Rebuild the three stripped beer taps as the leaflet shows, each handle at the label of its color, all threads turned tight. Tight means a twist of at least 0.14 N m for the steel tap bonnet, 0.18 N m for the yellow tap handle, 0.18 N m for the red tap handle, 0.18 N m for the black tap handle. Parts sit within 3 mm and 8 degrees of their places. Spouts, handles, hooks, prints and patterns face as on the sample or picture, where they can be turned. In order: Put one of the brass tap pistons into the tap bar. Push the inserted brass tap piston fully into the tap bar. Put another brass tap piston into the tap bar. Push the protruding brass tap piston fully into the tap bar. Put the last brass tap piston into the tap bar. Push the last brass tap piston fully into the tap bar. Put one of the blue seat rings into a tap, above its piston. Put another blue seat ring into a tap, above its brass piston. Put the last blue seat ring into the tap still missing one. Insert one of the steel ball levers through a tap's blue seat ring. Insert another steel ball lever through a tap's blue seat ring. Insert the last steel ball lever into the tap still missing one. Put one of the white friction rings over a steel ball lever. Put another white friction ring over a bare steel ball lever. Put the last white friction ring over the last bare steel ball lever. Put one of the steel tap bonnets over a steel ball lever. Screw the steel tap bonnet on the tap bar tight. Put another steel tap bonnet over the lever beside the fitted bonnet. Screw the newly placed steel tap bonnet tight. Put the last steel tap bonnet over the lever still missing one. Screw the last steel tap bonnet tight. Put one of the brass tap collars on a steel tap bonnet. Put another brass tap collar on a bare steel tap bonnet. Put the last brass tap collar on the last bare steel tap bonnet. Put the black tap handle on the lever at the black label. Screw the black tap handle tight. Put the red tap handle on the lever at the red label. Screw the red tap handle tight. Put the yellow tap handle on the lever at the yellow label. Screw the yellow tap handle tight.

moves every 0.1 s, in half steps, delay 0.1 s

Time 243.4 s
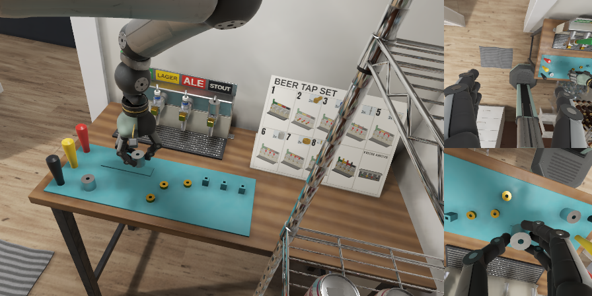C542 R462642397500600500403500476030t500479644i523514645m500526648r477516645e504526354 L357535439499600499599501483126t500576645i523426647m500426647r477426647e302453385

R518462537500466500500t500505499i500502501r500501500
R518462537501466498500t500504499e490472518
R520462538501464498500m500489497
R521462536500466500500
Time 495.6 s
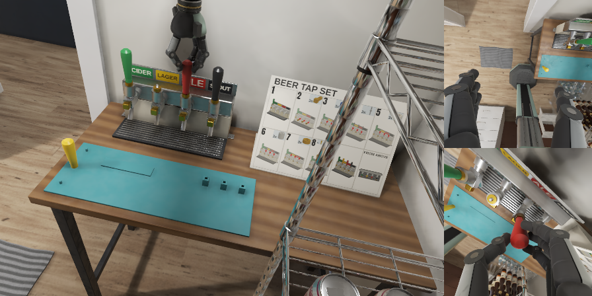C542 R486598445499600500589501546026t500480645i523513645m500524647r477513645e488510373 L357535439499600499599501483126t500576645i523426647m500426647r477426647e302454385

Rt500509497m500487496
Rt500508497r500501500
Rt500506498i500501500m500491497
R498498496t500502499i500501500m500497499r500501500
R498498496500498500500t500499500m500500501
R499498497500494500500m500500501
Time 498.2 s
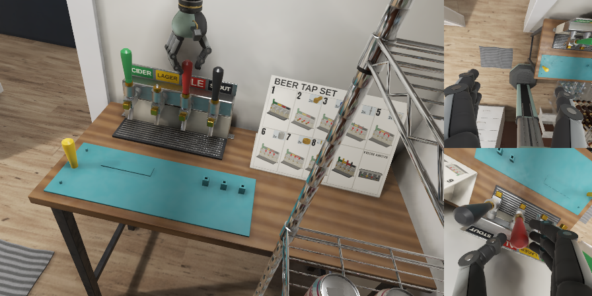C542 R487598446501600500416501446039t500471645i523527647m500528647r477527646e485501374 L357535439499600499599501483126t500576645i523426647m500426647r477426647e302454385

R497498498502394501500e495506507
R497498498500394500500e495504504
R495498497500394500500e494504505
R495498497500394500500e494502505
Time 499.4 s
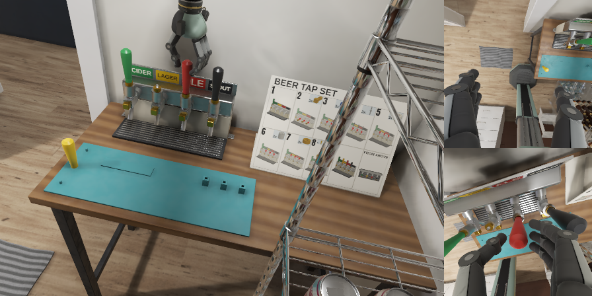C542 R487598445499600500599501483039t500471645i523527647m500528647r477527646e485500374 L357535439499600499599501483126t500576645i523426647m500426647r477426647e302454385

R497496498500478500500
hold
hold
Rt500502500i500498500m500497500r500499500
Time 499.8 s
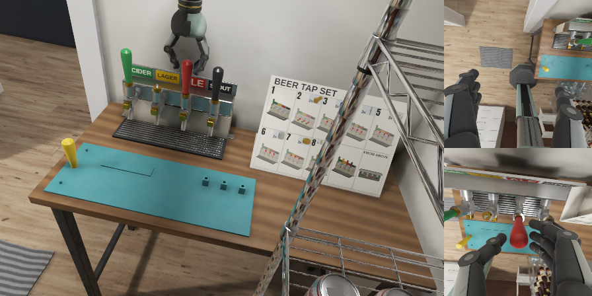C542 R486598445499600500600501501039t500471645i523527647m500528647r477527646e484500374 L357535439499600499599501483126t500576645i523426647m500426647r477426647e302454385

R498498496500502500500t500505500i500494500m500494500r500495500
Rt500505500
R495498497500504500500t500505500i500494500m500494500r500495500
R495498497500508500500t500505500i500494500m500494500r500495500
R497498498500516500500t500501500m500499500r500495500
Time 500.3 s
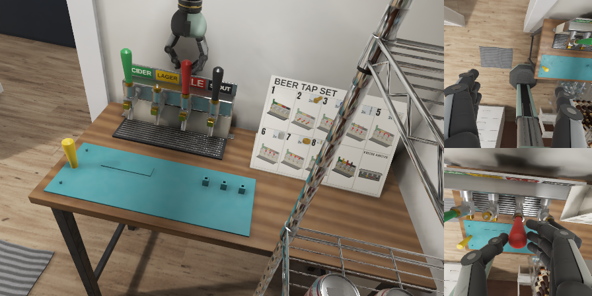C542 R486598445499600500600501500030t500475645i523522647m500523647r477523646e484500374 L357535439499600499599501483126t500576645i523426647m500426647r477426647e302454385

R497498498501532498500t500504499i500499499m500497499r500499500
R496500499501550498500t500510496i500497498m500493497r500498498
R497500501500574500500t500516494i500494497m500489496r500495498
R499498502500594500500t500516494i500494498m500488496r500494498
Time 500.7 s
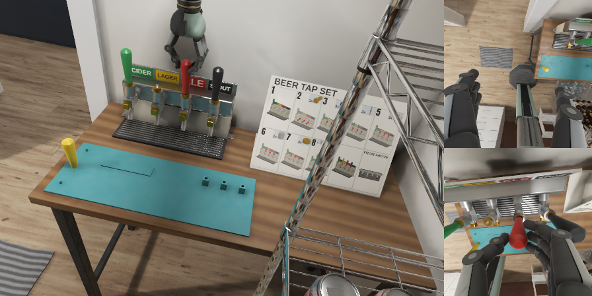C542 R486598445500600500595500470027t500478644i523517646m500523647r477518645e485502374 L357535439499600499599501483126t500576645i523426647m500426647r477426647e302454385

R499498502501604498500i500495499m500486496r500495499
R498496499501606498500m500483495
R499496497501604498500t500512496i500498500m500482495r500498500
R501498498500604500500i500498500r500498500e493508507
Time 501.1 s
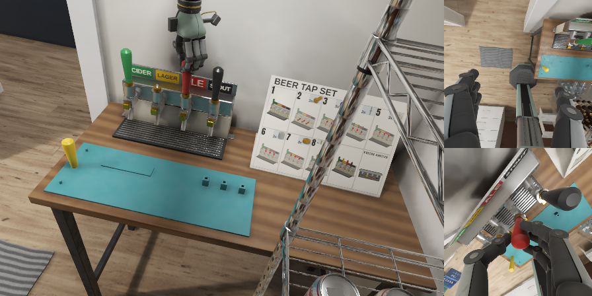C542 R486598446500600500546500411026t500481644i523511644m500525647r477513644e486507374 L357535439499600499599501483126t500576645i523426647m500426647r477426647e302454385

R501496498502604501500
R501496498501604498500e494504505
R501498498501606498500e489500509
R499498497501604498500t500510496m500485496
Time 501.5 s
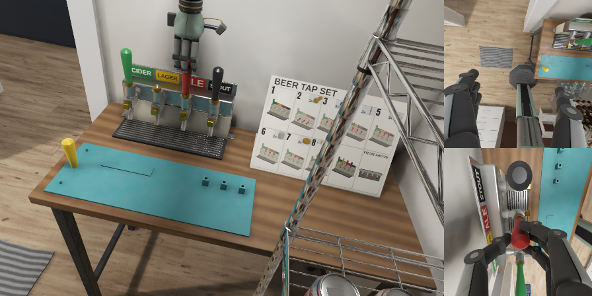C542 R487598446500600500470500405026t500481644i523510644m500525647r477511644e486507374 L357535439499600499599501483126t500576645i523426647m500426647r477426647e302454385

R499498494501604498500t500509497i500501500r500501500e494502505
R502498494501604498500t500508498m500486497
R501498496501606498500i500502501m500485497r500502501e495500504
R499498494500606500500t500508498m500483496e495502504
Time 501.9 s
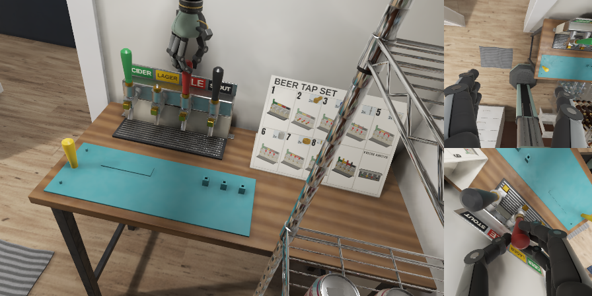C542 R488598446501600500416501445026t500481644i523510644m500525647r477512644e487507374 L357535439499600499599501483126t500576645i523426647m500426647r477426647e302454385

R497498493500604500500t500507498m500486497e495500504
R500498493501604498500t500506498i500501500m500488497r500501500e494500505
R500498493501606498500t500505498i500502500r500502500e493502507
R497498493501606498500t500504499m500489498e494500505
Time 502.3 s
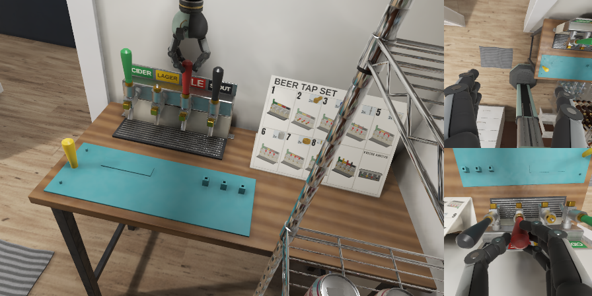C542 R488598445500600500402500522027t500480645i523511645m500524648r477513645e487507373 L357535439499600499599501483126t500576645i523426647m500426647r477426647e302454385

R497498493501606498500t500504499i500502501r500502501
R497498493500606500500t500505498m500487496e494504505
R496500495500604500500t500506498e489500509
R493500495498604499500m500489497e490502508
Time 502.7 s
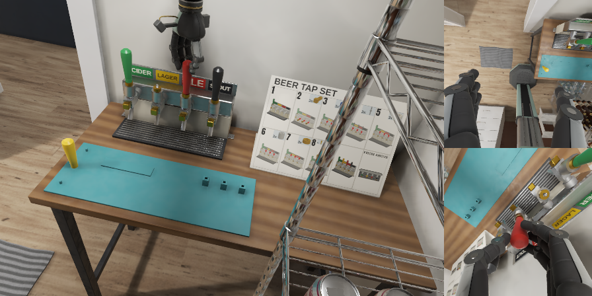C542 R488598445500600500447500585027t500479645i523514646m500524648r477516646e487507373 L356535439499600499599501483126t500576645i523426647m500426647r477426647e302454385

R495498494500606500500e493502507
R493498495501606498500t500507498m500488497e493504507
R495500497501604498500e493502507
R495500497500604500500
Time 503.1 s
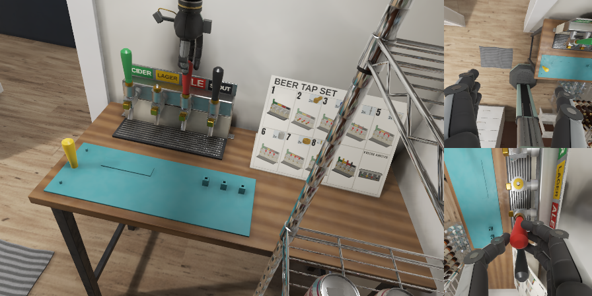C542 R487598444500600499523501597027t500479645i523514646m500523648r477516646e487506373 L357535439499600499599501483126t500576645i523426647m500426647r477426647e302454385

R496498499500606500500
R496500499500598500500e492516509
R496500499500560500500
R495498497
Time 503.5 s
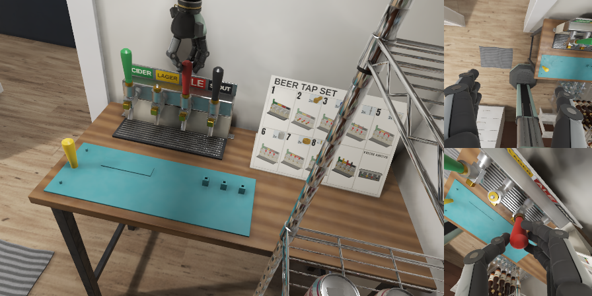C542 R486598445499600499584501554027t500479645i523514646m500523648r477516646e487509373 L357535439499600499599501483126t500576645i523426647m500426647r477426647e302454385

R496498495501504498500
R498498496m500489497
hold
Rt500505499m500491498
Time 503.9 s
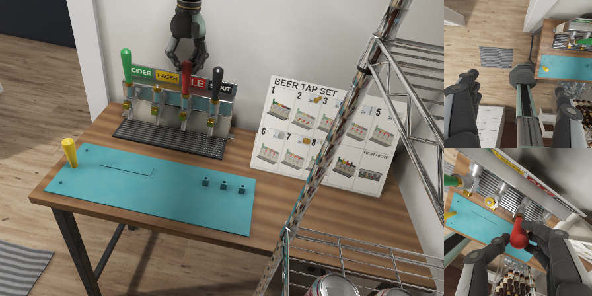C542 R486598445500600500589500545027t500479645i523514646m500523648r477516646e488509373 L357535439499600499599501483126t500576645i523426647m500426647r477426647e302454385

Rt500502500m500497500
R497498498500498500500t500499500m500501500
R498498499500494500500i500501500r500501500
R499500497500488500500t500499500i500502500r500502500
R499498497500474500500t500499500m500501500
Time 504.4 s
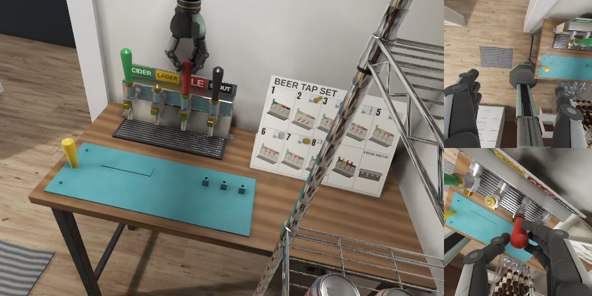C542 R486598445500600500588501547030t500478645i523514646m500525648r477516646e488509373 L357535439499600499599501483126t500576645i523426647m500426647r477426647e302454385

R499498497500458500500t500496500i500504500m500503500r500504500
R501498498500432500500t500493499i500509500m500506499r500508500
R501498496499406502500i500511501m500504499r500509501
R501496496499396502500t500496500m500501499e483480510
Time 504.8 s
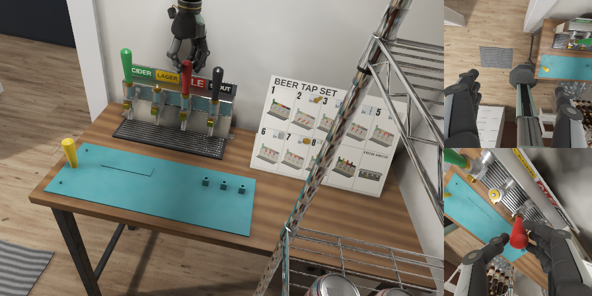C542 R487598445500600500568500573035t500475645i523518646m500528648r477520646e487508373 L357535439499600499599501483126t500576645i523426647m500426647r477426647e302454385

R499496497500394500500m500498499
R499496497500394500500r500502500
R499498497500396500500
R499498497500394500500
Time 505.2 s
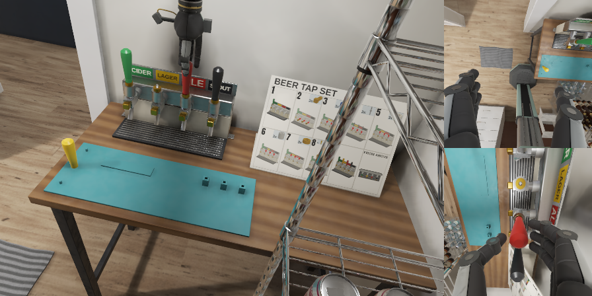C542 R487598445500600499486501599040t500471645i523527647m500528646r477527647e485502374 L357535439499600499599501483126t500576645i523426647m500426647r477426647e302454385

R499498497499392502500e491498506
R499498497499394502500e497510505
R498498499500394500500
R498500499500394500500e493506507
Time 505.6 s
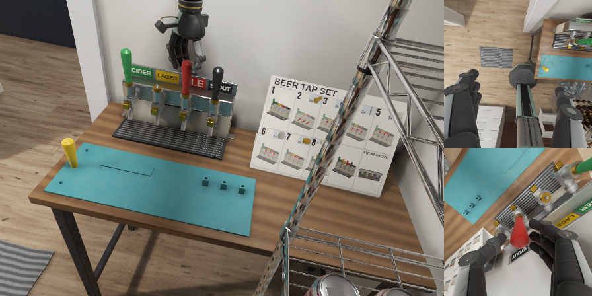C542 R487598445501600500419501559039t500471645i523527647m500528646r477527647e485501374 L357535439499600499599501483126t500576645i523426647m500426647r477426647e302454385

R498498499500394500500
R498498499499394502500e494506505
R497496498499392502500e497510505
R497498498500394500500
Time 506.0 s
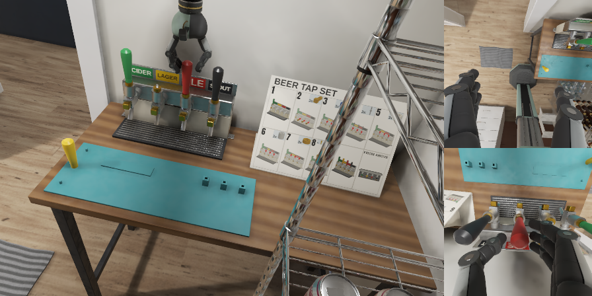C542 R487598446500600500401500483039t500471645i523527647m500528646r477527647e485502374 L357535439499600499599501483126t500576645i523426647m500426647r477426647e302454385

R497498498500394500500e494504505
R497498498500394500500e497510505
R497500498499396502500
R497496498499394502500e491500506
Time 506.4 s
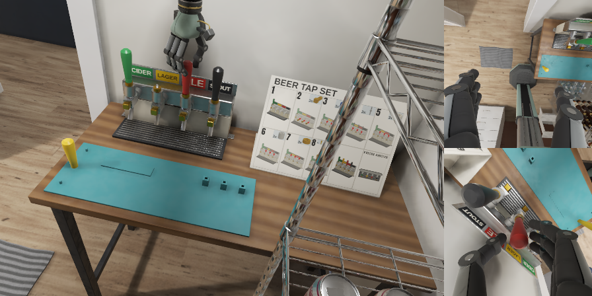C542 R487598445501600500436501423039t500471645i523527647m500528646r477527647e485502374 L357535439499600499599501483126t500576645i523426647m500426647r477426647e302454385

R497496498500394500500e498510503
R496498495500394500500
R495498497502394501500e495506507
R497496498502394501500
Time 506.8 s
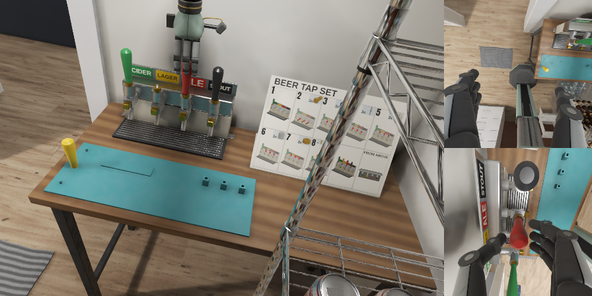C542 R487598445500600500510500401039t500471645i523527647m500528646r477527647e485502374 L357535439499600499599501483126t500576645i523426647m500426647r477426647e302454385

R498498496499396502500e490502508
R495496497500392500500e488502511
R496500495500394500500e494504505
R499498494500396500500
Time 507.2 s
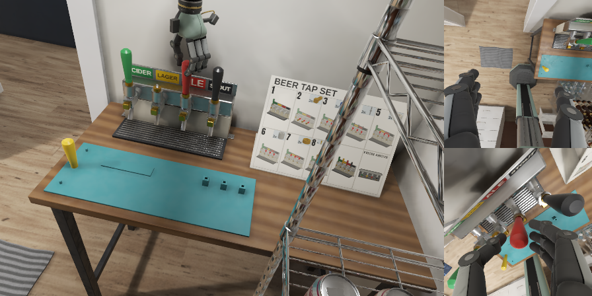C542 R486598446499600500579501439039t500471645i523527647m500528646r477527647e485502374 L357535439499600499599501483126t500576645i523426647m500426647r477426647e302454385

R499498494500400500500
R498496496500438500500
hold
R497498498500498500500
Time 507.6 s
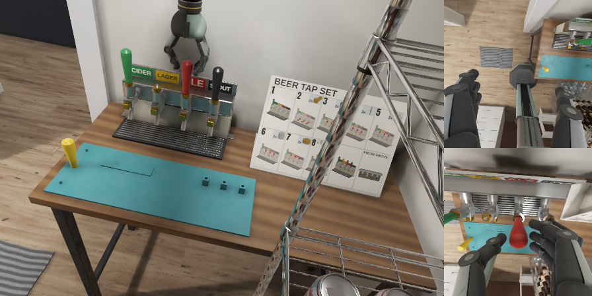C542 R486598445500600500600500501039t500471645i523527647m500528646r477527647e484499374 L357535439499600499599501483126t500576645i523426647m500426647r477426647e302454385

hold
Rt500502500i500498500m500499500r500498500
Rt500506500i500495500m500495500r500495500
Ri500495500m500492500r500495500
R498498496500502500500t500506500i500495500m500496500r500495500
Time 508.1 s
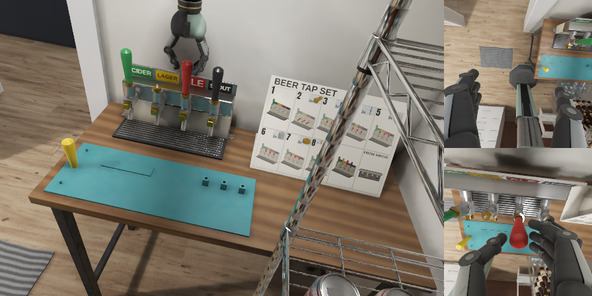C542 R486598445499600500600501501036t500472645i523525647m500526646r477526647e484499374 L357535439499600499599501483126t500576645i523426647m500426647r477426647e302454385

R495498497500504500500t500506500i500495500m500496500r500495500
R495498497500508500500t500501500i500499500m500499500r500499500
R497498498500514500500t500506498i500498499m500496499r500498499
R497498498500532500500t500512495i500495498m500492498r500495498
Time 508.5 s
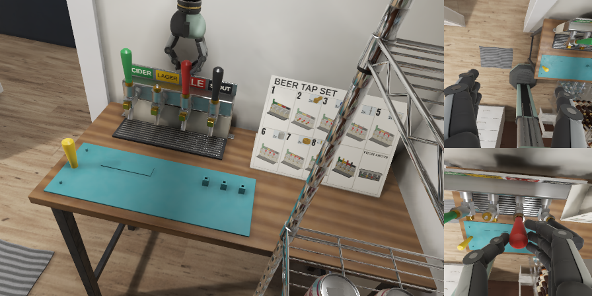C542 R486598445499600500600501498029t500477646i523520647m500523647r477520647e484499374 L357535439499600499599501483126t500576645i523426647m500426647r477426647e302454385

R496498499500550500500t500517493i500493497m500489497r500493497
R497498501501574498500t500515494i500494498r500494498
R499496502501594498500i500495499m500485496r500495499
R500496500500604500500t500512496
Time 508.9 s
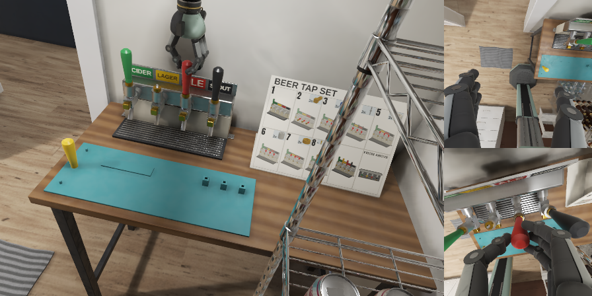C542 R486598446500600500588500453026t500481644i523514644m500525647r477514644e485503374 L357535439499600499599501483126t500576645i523426647m500426647r477426647e302454385

R500496500500606500500m500483496
R500496500501604498500t500512496
R501498498501604498500e497514505
R501498498501606498500
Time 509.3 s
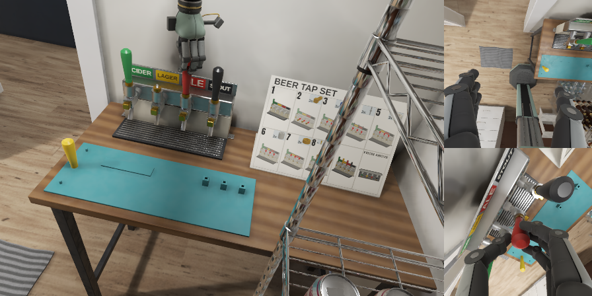C542 R487598446500600500529500404026t500482644i523511644m500525647r477512644e486507374 L357535439499600499599501483126t500576645i523426647m500426647r477426647e302454385

R499498497501604498500t500511496e494506505
R501498496501606498500t500510497m500485496e495500504
R502498497501606498500t500509497i500501501r500501501e495500504
R501498496501604498500t500509497e494504505
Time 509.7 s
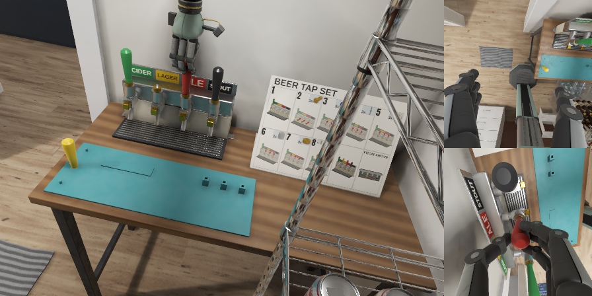C542 R487598446500600500460500408026t500481644i523511644m500525647r477512644e486507374 L357535439499600499599501483126t500576645i523426647m500426647r477426647e302454385

R501498496501604498500t500508498m500487497e495502504
R502498494501604498500t500507498i500501500m500488497r500501500
R500498493501604498500t500506498i500501500e494502505
R498498492500604500500t500505498i500502500m500489497r500502500
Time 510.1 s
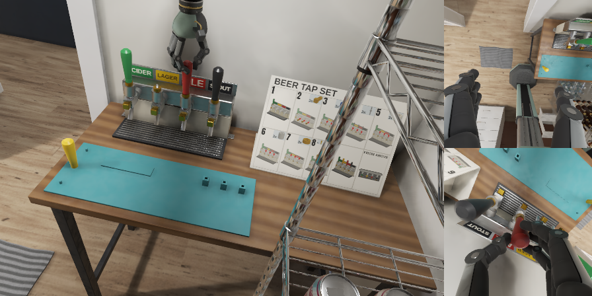C542 R488598446501600500404501472026t500481645i523513645m500525647r477513645e487507374 L357535439499600499599501483126t500576645i523426647m500426647r477426647e302454385

R497498493500606500500t500504499i500502501r500502501e495500504
R497498493501606498500m500488497e495498504
R497498493501606498500t500506498m500487497e494500505
R497498493501604498500i500499500r500499500e495500504
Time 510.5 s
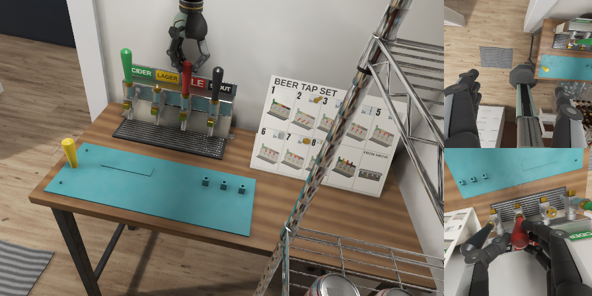C542 R488598445501600500409501541027t500480645i523514645m500524647r477515645e487507373 L357535439499600499599501483126t500576645i523426647m500426647r477426647e302454385

R497498493501604498500m500490498e494502505
R495498494500606500500t500506498i500500499r500500499e494504505
R495498494500606500500t500505498i500501500r500501500e493506507
R495498497500606500500e493504507
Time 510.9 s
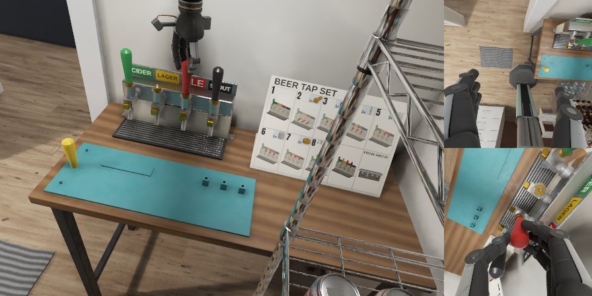C542 R487598444500600499464501593027t500480645i523514645m500525647r477514645e487507373 L357535439499600499599501483126t500576645i523426647m500426647r477426647e302454385

R495500497501606498500m500488496e489498509
R493500495501606498500t500506498m500487496
R492498497500606500500t500508498i500499500r500499500
R496498499500606500500t500509497i500498499m500487496e494518508
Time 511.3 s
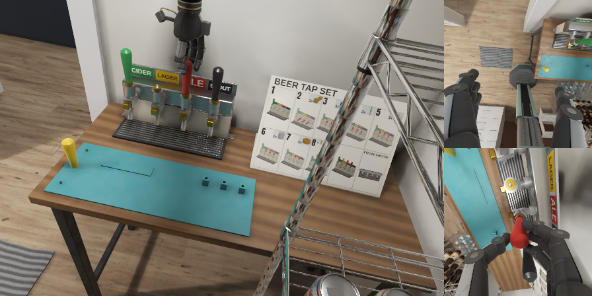C542 R486598444500600500550500586027t500480645i523515645m500524647r477515645e488508373 L356535439499600499599501483126t500576645i523426647m500426647r477426647e302454385

R496498499500598500500r500498500
R496498499500560500500
hold
R495498497
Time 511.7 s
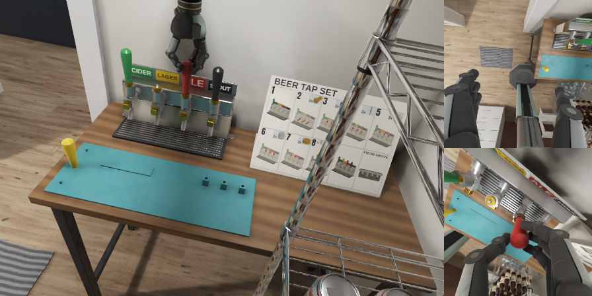C542 R486598445499600500589501546026t500480645i523513645m500524647r477514645e488510373 L357535439499600499599501483126t500576645i523426647m500426647r477426647e302454385

R495498497500500500500t500508498i500500501m500489498
hold
Rt500505498m500491498r500501500
R498498496t500501499i500500499m500497499r500501500
R499498497500498500500t500499500m500500499
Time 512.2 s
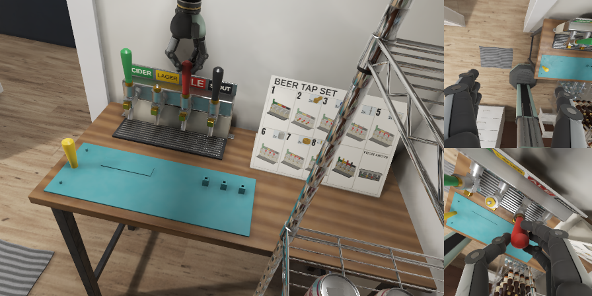C542 R486598445499600500589501545027t500480645i523513645m500525647r477514645e488510373 L357535439499600499599501483126t500576645i523426647m500426647r477426647e302454385

R499498497500494500500t500499500i500501499
R499498497500490500500t500499500i500502500m500501500r500501500
R499498497500476500500t500499500i500502500r500502500
R499498497500456500500t500497500i500504500m500503500r500504500
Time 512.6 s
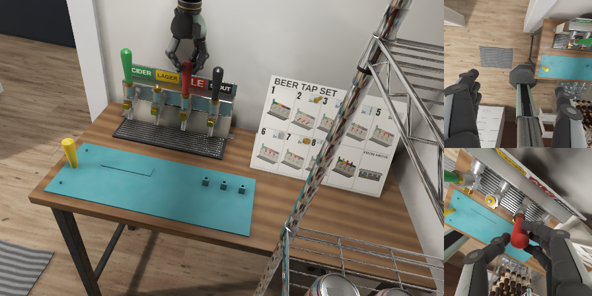C542 R486598445499600499586501551030t500478645i523514644m500526647r477514645e488510373 L357535439499600499599501483126t500576645i523426647m500426647r477426647e302454385

R499498497500430500500t500493500i500509501m500506500r500509501
R499498497500406500500t500493500i500511502r500511501e488484507
R501498496500398500500m500502500
R501496496500394500500i500506501
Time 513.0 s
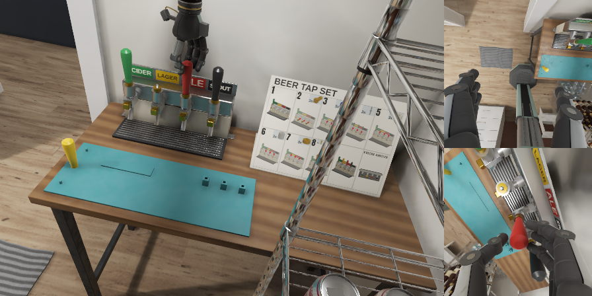C542 R487599445500600499544501590041t500473645i523523646m500531647r477523646e487508374 L357536439499600499599501483126t500576645i523426647m500426647r477426647e302454385

R499496497500394500500m500498500e484478509
R499498497499394502500m500497499
R499496497499396502500r500501500
R498498499500396500500m500498500e491496506
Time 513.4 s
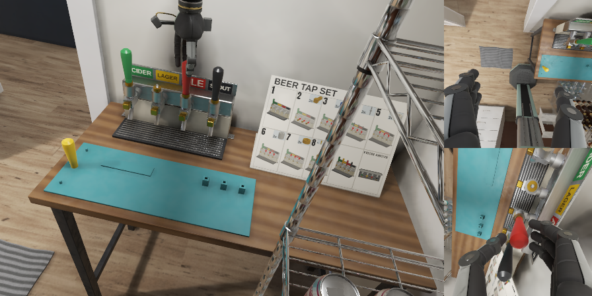C542 R487598445500600499457501590040t500471645i523527646m500529646r477527646e485502374 L357535439499600499599501483126t500576645i523426647m500426647r477426647e302454385

R498498499502396501500e495508507
R499500497499394502500
R499498497500394500500e493504507
R497496501500394500500e495506504
